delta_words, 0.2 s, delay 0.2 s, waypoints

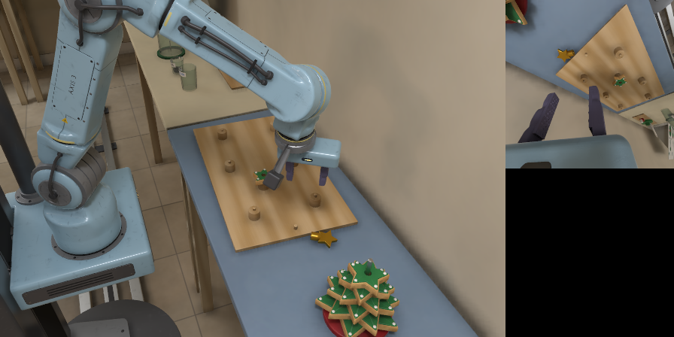R 75 530 627, 3 98 17, -97 -1 23, 49. Camera 719, 0 64 77, 100 0 0

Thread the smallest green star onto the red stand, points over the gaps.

R left 27 down 27 away 56 cw 2
